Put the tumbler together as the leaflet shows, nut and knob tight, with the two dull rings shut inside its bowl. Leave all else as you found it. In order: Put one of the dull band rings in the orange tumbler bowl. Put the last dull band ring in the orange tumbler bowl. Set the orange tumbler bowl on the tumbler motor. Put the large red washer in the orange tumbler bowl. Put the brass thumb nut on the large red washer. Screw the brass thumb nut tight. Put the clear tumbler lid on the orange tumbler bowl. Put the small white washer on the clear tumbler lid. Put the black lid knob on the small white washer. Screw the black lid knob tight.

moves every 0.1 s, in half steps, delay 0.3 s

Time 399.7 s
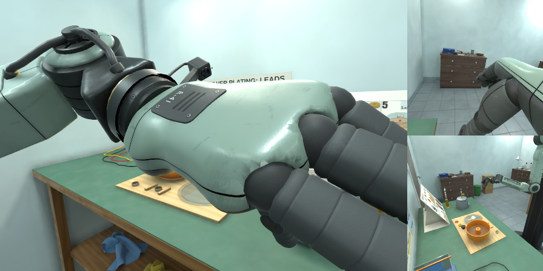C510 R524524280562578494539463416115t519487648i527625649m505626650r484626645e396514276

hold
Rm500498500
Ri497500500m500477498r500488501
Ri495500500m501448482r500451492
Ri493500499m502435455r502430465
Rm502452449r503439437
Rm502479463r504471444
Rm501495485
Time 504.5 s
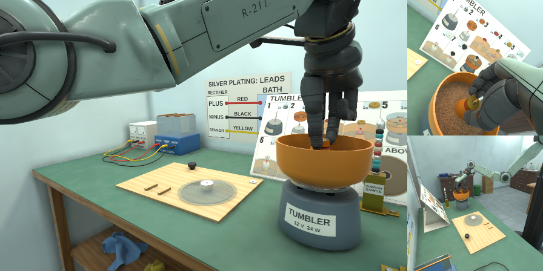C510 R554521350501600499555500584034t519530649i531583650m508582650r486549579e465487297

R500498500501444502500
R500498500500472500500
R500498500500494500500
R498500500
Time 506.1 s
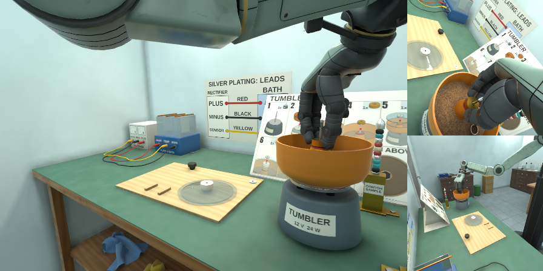C510 R554520350500600500500500600023t519534648i531576650m508576650r486549578e477474298

R498500500500570500500r500500497
R500500500500572500500r500501497
R500500500500572500500
R500500500498570500500t502511497i499493498r500501497
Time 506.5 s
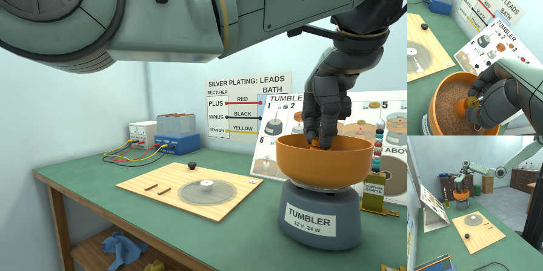C510 R554520350500600500532500595021t519536648i531576650m508576650r486549574e468485297

R500500500498570500500
R500500500500570498500r500501497
R500500500500568498500
R500500500498568500500
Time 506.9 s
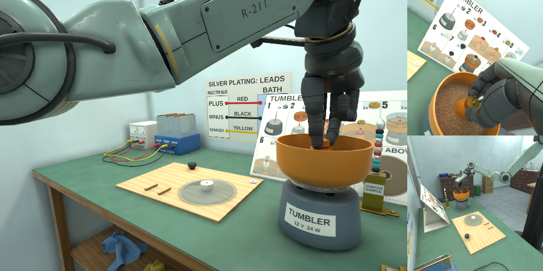C510 R554521350499600500577501564021t520536648i531576650m508576650r486550570e458492300

R500500500498570500500r500501499
R500500500498570500500
R500500500498570501500
R500500500500572500500
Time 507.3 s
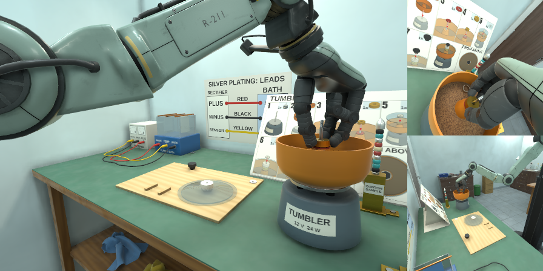C510 R554521350500600501599500515021t520535648i531576650m508575650r486551568e453494305

R500500500500574500500
R500500500498574501500
R500500500498574501500
R500500500498570500500t500512497
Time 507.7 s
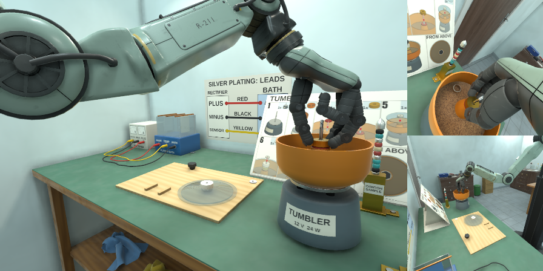C510 R554521350500600501592500461021t520535648i531575650m508575650r486551567e456488315

R500500500500562500500
R500500500500554500500
R500500500500546502500
R500500500500538502500
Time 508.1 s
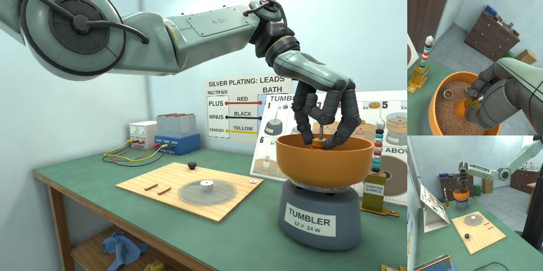C510 R554521350500600500557500418021t520535648i531575650m508575650r486551567e465474324

R500500500500534500500
R500500500500530500500
R500498500500518500500
hold
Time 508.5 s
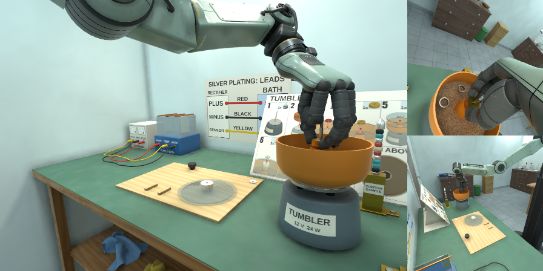C510 R554521350500600500526500404021t519535648i531575650m507575650r486551567e473459330

hold
R498500500500498500500t501510498i499495499m500496498
R498500500500494500500t500504499i500498499m500498499
R500500500500486500500t500499500i500501500m500501500
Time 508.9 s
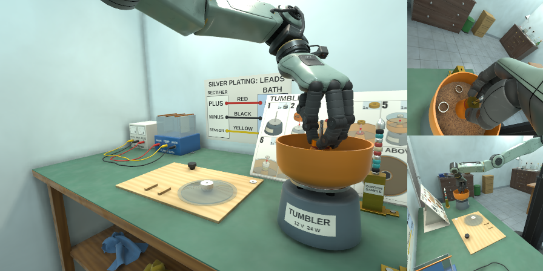C510 R554521350500600500515500401021t519535648i531575650m507575650r486551567e475453331

R500500500500476500500
R500500500500466500500t500499500i500501500m500501500
R498500500500458500500i500501500m500501500
R498500500500454500500t500497500i500503500m500503500
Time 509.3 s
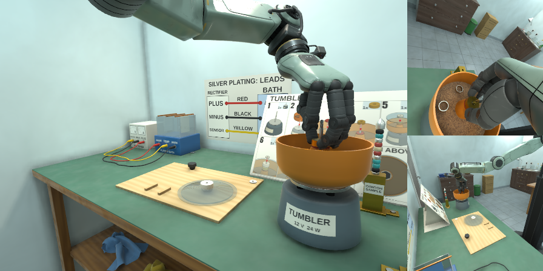C510 R554521350500600500523500403023t519534648i531576650m507576650r486551567e472461329

R500500500500448500500t499496500i500504500m500504500
R500500498500442500500
R499500498500436498500t500499500m500503500r500498504
R498500500500432498500i500501500r500499506
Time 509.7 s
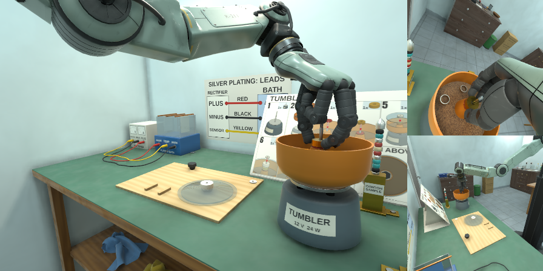C510 R554520350500600500554500416028t519532648i531579650m507578650r486551567e464476323

R500502500500430500500r500499507
R500502498502432500500m501501500r500499507
R500500498502432500500r500499506
R500500498502432500500r500499504
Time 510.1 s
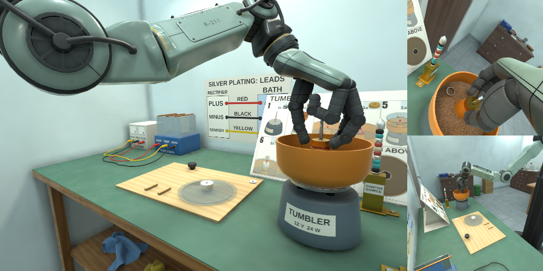C510 R554520350500600500588500453033t519530648i531581650m508582650r486550572e456488314

R500500498502434500500r500499502
R500502500502436500500
R502502500502436500500r500500501
R502500500502436500500
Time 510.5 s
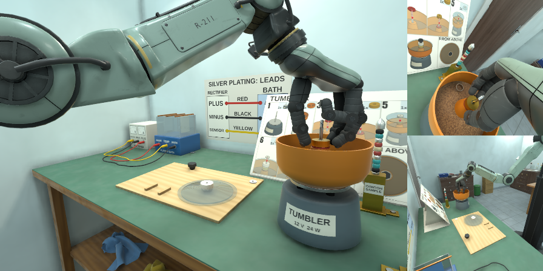C510 R554520350500600500600500504033t519530648i531582650m508583650r486549579e453494306

R502500499502436500500
R502500499502436500500
R500500498501436502500
R500500500501436502500
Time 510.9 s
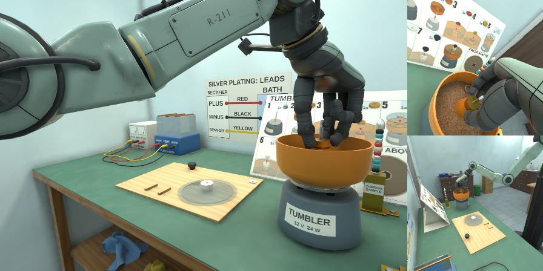C510 R554520350500600499586500551033t519530648i531582650m508583650r486549580e457493300

R502500500501434502500
R502500499501432502500
R500500498501432502500
R500498500501438502500
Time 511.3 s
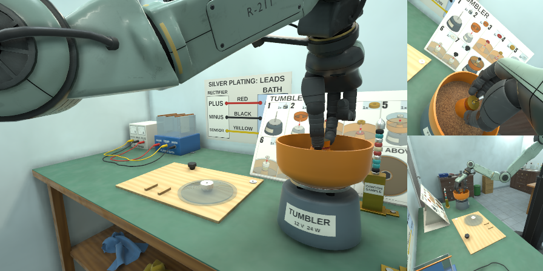C510 R554521350501600499551500586033t519530648i531582650m508583650r486549580e466487297

R500498500500462502500
R500498500500488502500
hold
hold
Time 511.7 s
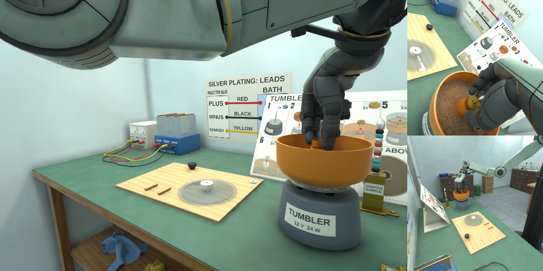C510 R555520350500600500505500600033t519530648i531582650m508583650r486549580e476475298

Rt500501500i500498500m500498500
Rt500505500i500495500m500495500
Rm500495500
Ri500495500m500495500
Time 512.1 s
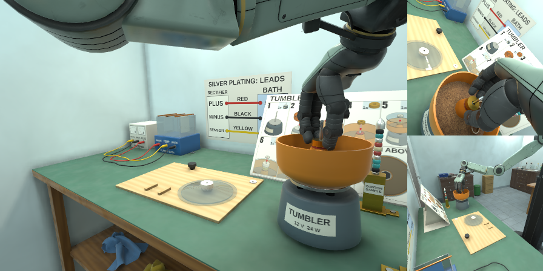C510 R554520350500600500503500600033t519530648i531582650m508583650r486549580e477475298

Rt500504500i499500500m500499500
Rt501502499i499498499m500498499
Rt501507498i499496499m499496498r500500497
Rt502511497i499493498m499494497r500500496
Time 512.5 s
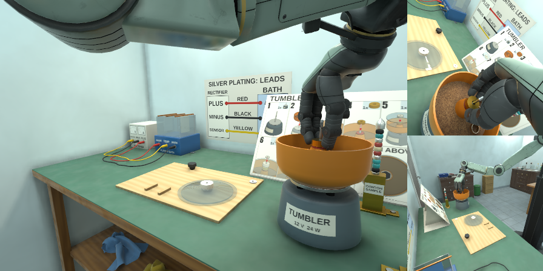C510 R554520350500600500503500600025t519534649i531578650m509578650r486549580e477475298

R500500500500504500500
R500500500500530500500t501511497m500494498r500500497
R500500500500556500500r500500497
R498498500500568500500r500500497
R498500500500572500500r500501497
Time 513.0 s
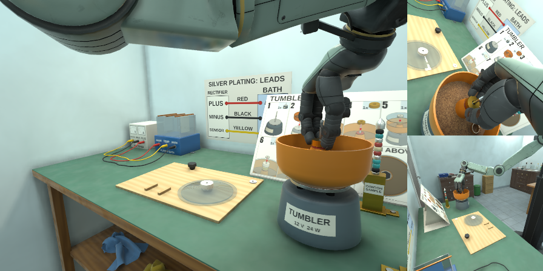C510 R554521350499600500513500599022t519535648i530577650m508576649r486549576e474478297

R500500500500572498500r500501497
R500500500499570498500
R500500500498568500500r500501497
R500500500500568500500
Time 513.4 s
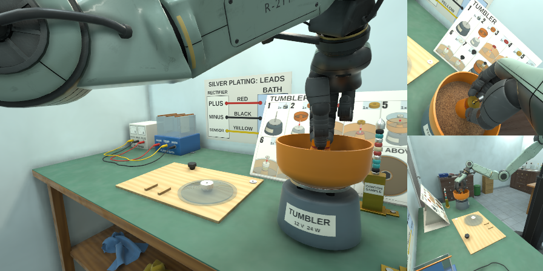C510 R554521350499600501562500578022t519536648i531577650m508577649r486550572e462490298

R500500500500568500500
R500500500498568500500r500501498
R500500500498568500500
R500500500498570500500
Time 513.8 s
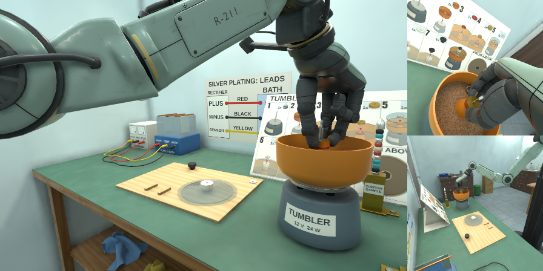C510 R554521350499600501593500536022t519536648i531577650m508576649r486550569e454494302

R500500500498572500500
R500500500498572500500
R500500500500572500500
R500500500500574500500
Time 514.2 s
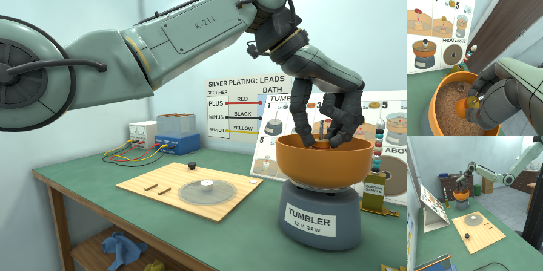C510 R554521350500600501598500482022t519535648i531577650m508576649r486551567e454492309

R500500500498572501500
R502500500498570501500
R500500500500562500500
R500500500500554500500
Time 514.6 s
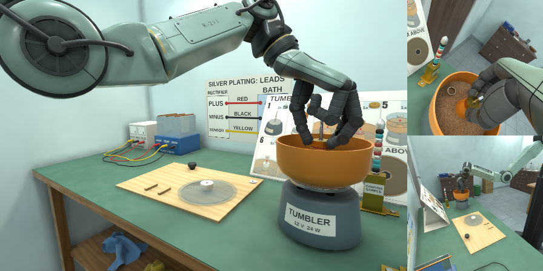C510 R554521350500600501574500432022t519535648i531576650m508576649r486551567e460482320

R500500500500550502500
R500500498500542502500
R500500498500532500500
R500498500500530500500
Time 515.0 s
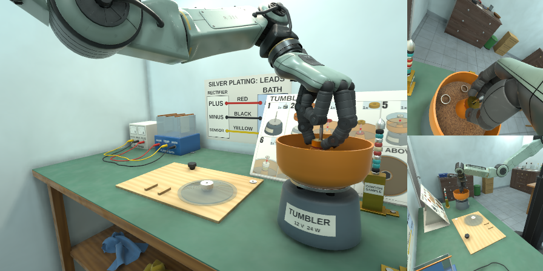C510 R554521350501600500537500407022t518535648i530576649m508576649r486551567e469467327

R500498498500520500500
R500500498500508500500
Rm500497499
hold
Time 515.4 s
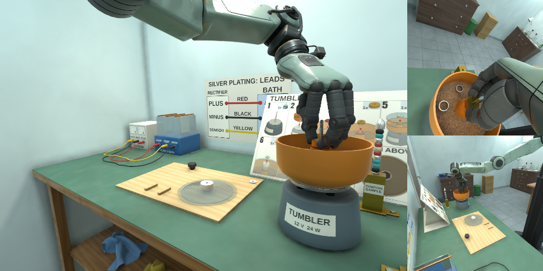C510 R554521350501600500516500401022t518535648i530576649m508576649r486551567e475454331

Rt502510498
R500500500501498502500t501505499i500498499m500499499
R500500500500496500500t500499500i500501500m500500499
R500500500500488500500m500501500
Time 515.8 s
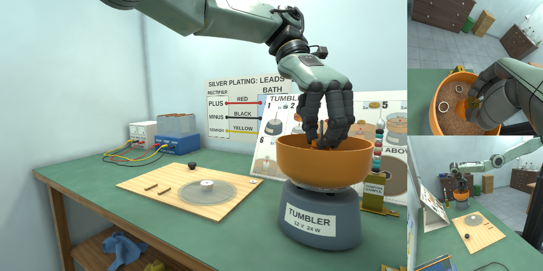C510 R554521350501600500515500401022t518535648i530576649m508576649r486551567e475453331

R500498500500478500500t500499500i500501500
R500500500500470500500i500501500m500501500
R498500500500462500500t500499500i500502500m500502500
R498500500500456500500t500498500i500502500m500503500
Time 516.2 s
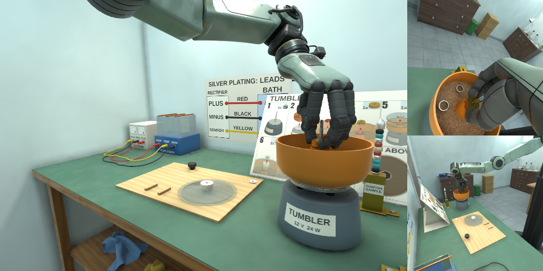C510 R555521350500600500525500403025t518533648i531577649m508577649r486551567e472460329

R499500498500450500500m500502500
R500502500500442498500i500502500m500502500r500499503
R500502500500434498500t501499500i500502500m500502500r500497507
R498500500500430500500r500498509
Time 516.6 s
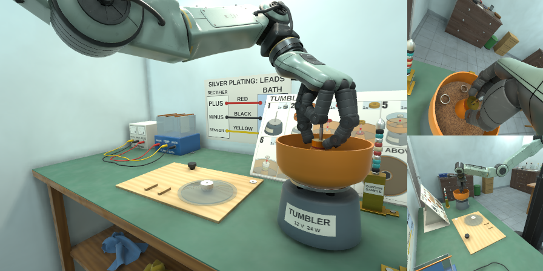C510 R554520350499600500555500417029t518531648i531579649m508580649r486551567e464475324

R499500498500430500500m500501501r500498508
R500500498500430498500i500501501r500500505
R500500498502430500500r500500503
R500502498502430500500i500501500
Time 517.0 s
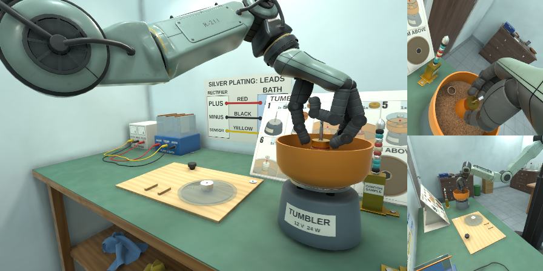C510 R554521350500600500590500456032t519531648i531581649m508582649r486549576e456488315

R502502500502432500500r500500501
R502502500502434500500
R500500500502434500500
R500500498502434500500
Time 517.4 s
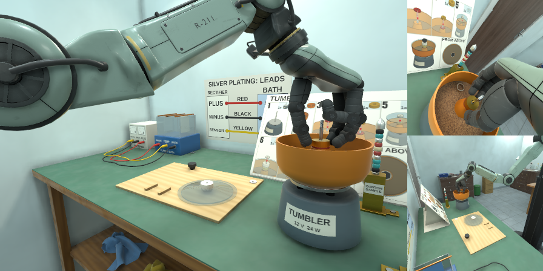C510 R554521350500600499600500509032t519530648i531582650m508582650r486549579e453494306

R502500499502434500500
R502500499502434500500
R502500500501434502500
R502500500501432502500
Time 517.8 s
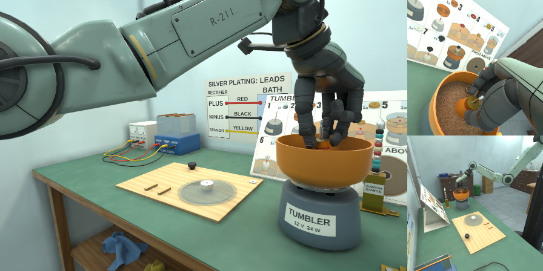C510 R554521350501600499582500557033t519530648i531582650m508582650r486548579e457493300

R500500500501432502500
R500500498501432502500
R502498499501432502500
R502498500501436502500
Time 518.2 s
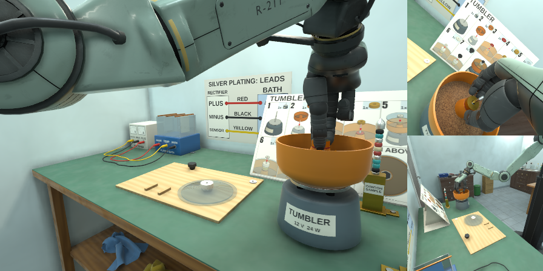C510 R554521350501600499543500590033t519530648i531582650m508582650r486548579e466486297

R500498500501450502500
R498498500500474502500
hold
hold
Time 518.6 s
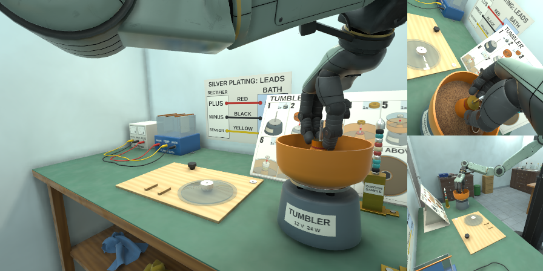C510 R555521350500600500497500600033t519530648i531582650m508582650r486548579e478473298

hold
Rt501501501i500498501m500497500
Rt501503501i500496501m500495500
Rt500504501i500495500m500494500
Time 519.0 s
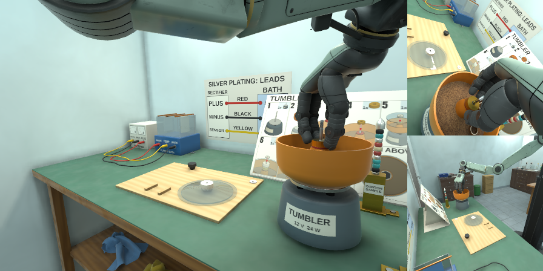C510 R554520350500600500494500600033t519530648i531582650m508582650r486548579e479472298

Rt500505500i500493500m500494500
Rt500506500i500493500m500499500
Rt500501499i500494499m500500499
Rt500506498i499497498m500496498
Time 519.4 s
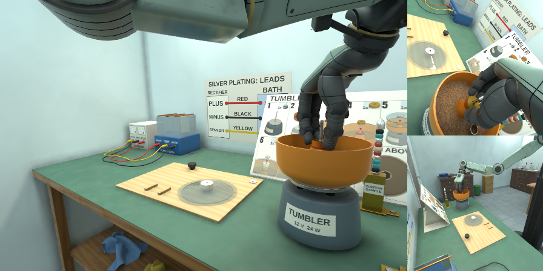C510 R554521350500600500494500600024t519534649i531577650m508577651r486548579e479472298

Rt501511497i499496498m500493498r500500497
R500500498500510500500t501512497i499495498m500493498r500500496
R500500498500534500500
R500500500500556500500r500500497
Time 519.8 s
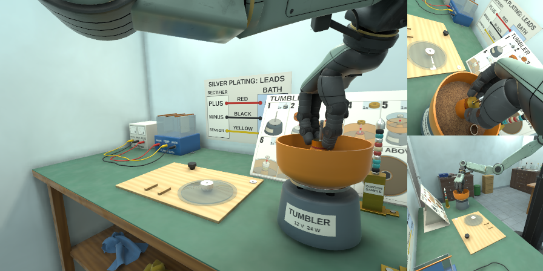C510 R554521350500600500494500600022t519535649i531576650m508576650r486548579e479472298

R500500500500566500500t501512497i499494498m500493497r500500497
R500500500500570498500t501514497i499493498m499492497r500500497
R500500500500572498500t501515496i498492498m499491497r500501497
R498500500500572500500r500501497
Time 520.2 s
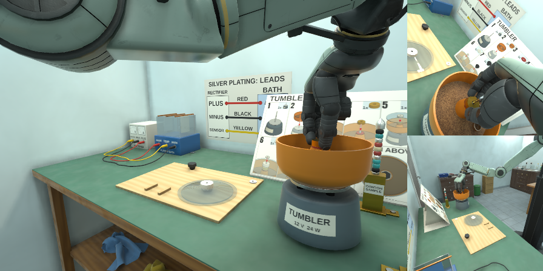C510 R554521350499600500531500595021t519536648i531576650m508576650r486549574e470483297

R500500500500570500500r500501497
R500500500498568500500r500501497
R500500500498568500500
R500500500500568500500
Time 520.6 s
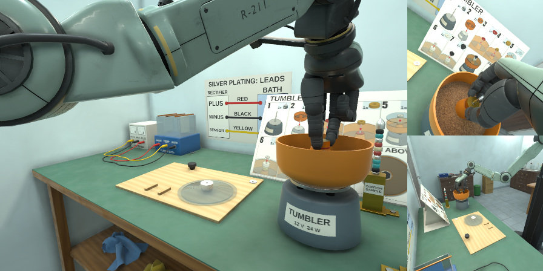C510 R554521350499600501577500564021t519536649i531576650m508576650r486550570e458492299

R500500500500568500500r500502499
R500500500498570500500
R500500500498572500500t502513497i499493498m500493497r500501499
R500500498498572500500t502515496i499492498m500492497
